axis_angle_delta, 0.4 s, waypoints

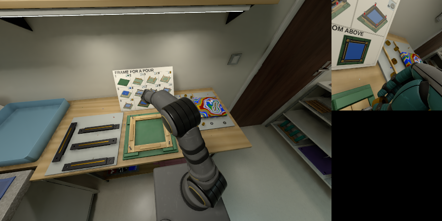R 524 85 88, 2 -1 -100, 50 -87 2, 10, tips 13 28 104, 18 49 105, 3 51 105. Base. Head -9 49. Camera 17 148 654, 65 -10 -75, -15 -99 0

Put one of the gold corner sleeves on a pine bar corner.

position: 0.0 0.0 -0.3; gripper: 0.0; thumb: 0.1 1.0 -0.3; index: 0.0 -0.6 -0.2; middle: 0.0 -0.3 -0.2
base: 0.0 -0.1 0.0
head: 0.0 -0.1
